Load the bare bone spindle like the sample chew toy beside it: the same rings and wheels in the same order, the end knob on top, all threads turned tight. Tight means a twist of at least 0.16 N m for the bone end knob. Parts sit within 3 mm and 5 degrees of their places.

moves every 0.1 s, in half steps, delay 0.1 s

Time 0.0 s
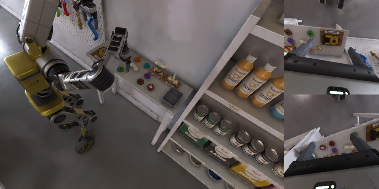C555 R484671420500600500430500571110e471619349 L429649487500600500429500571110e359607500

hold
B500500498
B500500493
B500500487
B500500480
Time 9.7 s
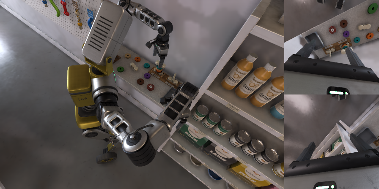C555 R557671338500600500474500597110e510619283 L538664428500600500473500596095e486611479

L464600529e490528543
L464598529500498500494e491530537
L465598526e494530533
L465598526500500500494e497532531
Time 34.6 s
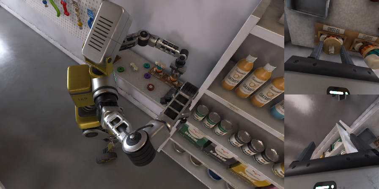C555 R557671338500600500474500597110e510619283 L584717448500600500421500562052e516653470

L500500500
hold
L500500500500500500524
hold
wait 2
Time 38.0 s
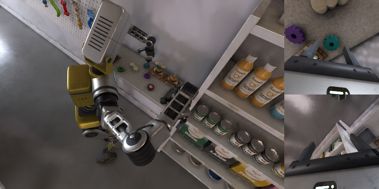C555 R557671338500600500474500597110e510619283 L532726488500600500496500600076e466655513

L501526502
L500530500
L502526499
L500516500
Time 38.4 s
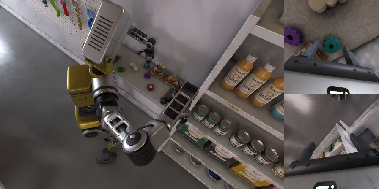C555 R557671338500600500474500597110e510619283 L532730488500600500496500600076e467656513

L500506500500500500460
L500502500500500500460
L500502500500500500460
L500502500500500500490
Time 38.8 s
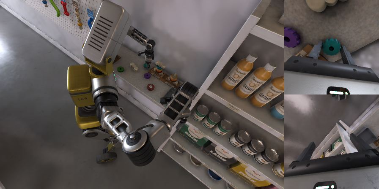C555 R557671338500600500474500597110e510619283 L532732488500600500496500600052e467657513

L500502500500500500490
L500502500500500500490
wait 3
L500478500
L500448500
L502418499
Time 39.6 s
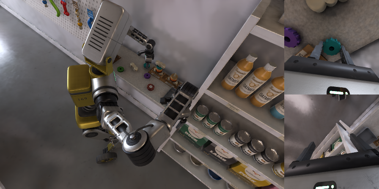C555 R557671338500600500474500597110e510619283 L532731488500600500496500600051e467657513

L500400500
L500392500e495466496
L507396496499496503500e504460492
L530418477501486502500
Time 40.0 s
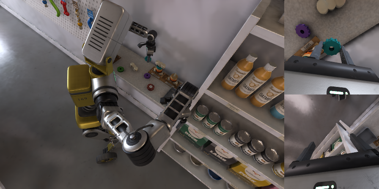C555 R557671338500600500474500597110e510619283 L532710488501600500496500600051e464651513

L554446459500474500500
L570474446500466500500
L576494441500464500500
L578502440500462500500
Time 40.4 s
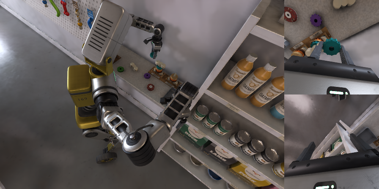C555 R557671338500600500474500597110e510619283 L542697480500600500479500598051e476644507

L579502442499462498500e578486447
L579500442501464497500e573486441
L576500441502464499500
L576500441500462500500
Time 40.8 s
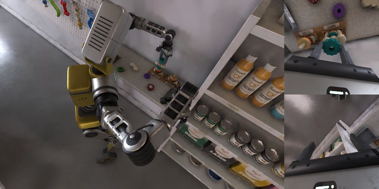C555 R557671338500600500474500597110e510619283 L560697467500600500452500588051e494641496

L579500442499462498500
L577502443501464497500
L571506445501466497500
L549518462499476498500
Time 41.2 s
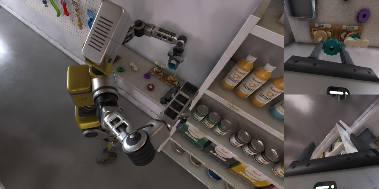C555 R557671338500600500474500597110e510619283 L577698454499600500429500571051e509643478

L525530483500488500500
L509522496
hold
hold
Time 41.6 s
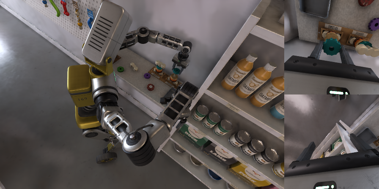C555 R557671338500600500474500597110e510619283 L584702448499600500421500562051e515647469

hold
L499512503
L499524503e499502503
L501528502
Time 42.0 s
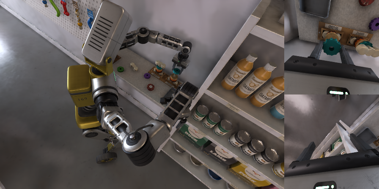C555 R557671338500600500474500597110e510619283 L584703448500600500421500562051e515647469

L500522500
L500520500
L500518500
L500520500
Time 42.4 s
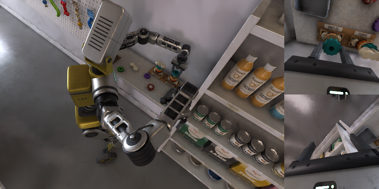C555 R557671338500600500474500597110e510619283 L584708449500600500421500562051e515649470

L500522500
L500520500
L500516500
L498510501
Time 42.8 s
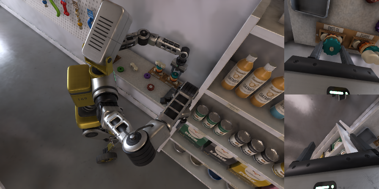C555 R557671338500600500474500597110e510619283 L584713449500600500421500562051e515651470

hold
L500500500
L500500500500498500500
hold
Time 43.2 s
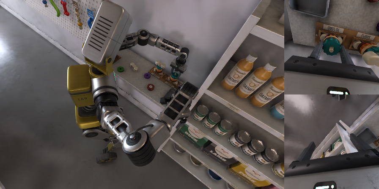C555 R557671338500600500474500597110e510619283 L584714449500600500421500562051e515652470

hold
L500500500500500500524
hold
hold
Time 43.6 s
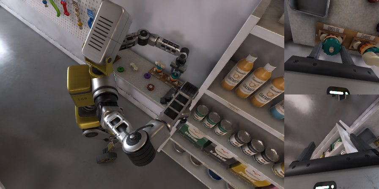C555 R557671338500600500474500597110e510619283 L584714449500600500421500561069e515652471

hold
L500496500
L500478500
L498456501
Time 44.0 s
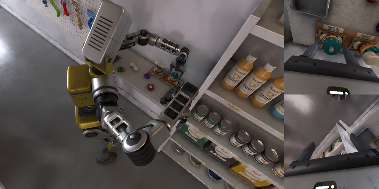C555 R557671338500600500474500597110e510619283 L584713449500600500421500561075e515651470

L491432504500502500503
L475422510500504500507
L447444521500506500500e459454554
L419476533500508500506e441466581
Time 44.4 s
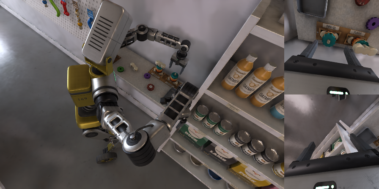C555 R557671338500600500474500597110e510619283 L580699450501600500422500563082e513645473

L405494538498510501500e430476586
L405500538498512501506e428490580
L405502538501512502500e426496572
L405502538501510502505e423498564
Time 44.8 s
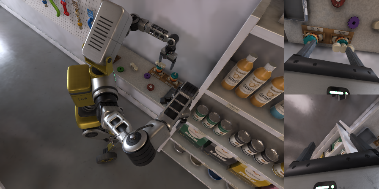C555 R557671338500600500474500597110e510619283 L560697458501600500428501569094e498639491

L405502538499510503500
L403504539499510503504
L406510539500510500500
L408520538500510500500
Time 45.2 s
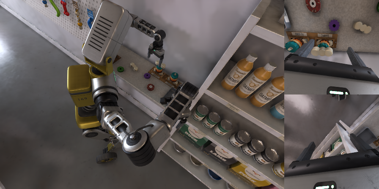C555 R557671338500600500474500597110e510619283 L539698467501600500433500574103e480640504

L409532537499510503500
L413540535499510503500
L416548533501510502500
L422556531501510502503
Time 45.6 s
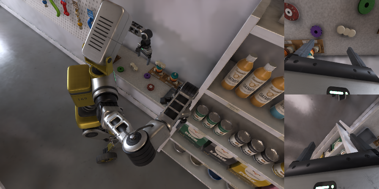C555 R557671338500600500474500597110e510619283 L519705475500600500439501579103e461648513

L431566527500508500500
L444568524500506500500
L466558514
L488544503
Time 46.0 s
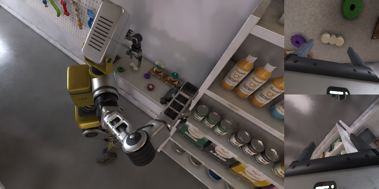C555 R557671338500600500474500597110e510619283 L505719480500600500444500583106e443658515

L500526500
hold
hold
hold
L500514500
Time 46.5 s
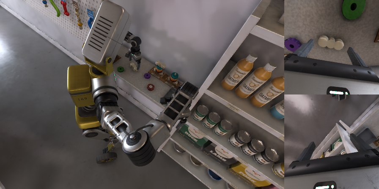C555 R557671338500600500474500597110e510619283 L505724480500600500444500583106e442660515

L502530499
L502536499
L502532499e509496499
L500518500
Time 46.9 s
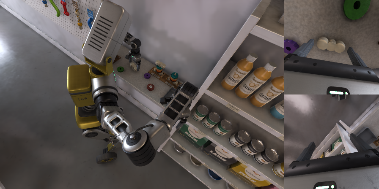C555 R557671338500600500474500597110e510619283 L505729480500600500443500582106e444660515

L500506500500500500460
L500502500500500500460
L500502500500500500460
L500502500500500500490
